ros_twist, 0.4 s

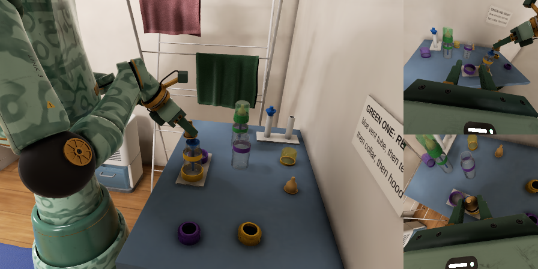R 384 -121 174, 64 11 -76, 18 -98 0, 30. L 306 100 172, 76 -63 -16, -63 -77 0, 40. Base. Camera 258 -738 502, 22 85 -48, 97 -24 2

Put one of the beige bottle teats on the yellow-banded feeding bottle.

right_twist: {linear: {x: 0.019, y: 0.014, z: -0.051}, angular: {x: 0.00, y: 0.00, z: 0.00}}
right_gripper: {position: 0.027}
left_twist: {linear: {x: 0.000, y: 0.000, z: 0.000}, angular: {x: 0.00, y: 0.00, z: 0.00}}
left_gripper: {position: 0.040}
cmd_vel: {linear: {x: 0.000, y: 0.000}, angular: {z: 0.000}}
